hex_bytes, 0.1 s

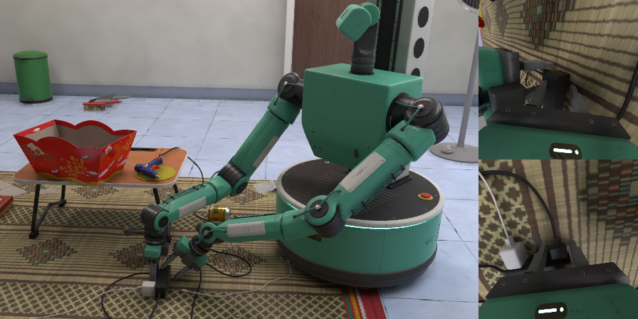R -271 940 1415, -6 100 1, 1 -1 100, 47. L -215 927 1408, -69 72 5, 72 70 -4, 46. Camera 968, 0 35 94, 100 -1 0

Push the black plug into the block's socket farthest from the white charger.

7FF80080080080080092E7FE7F77F2800800800942
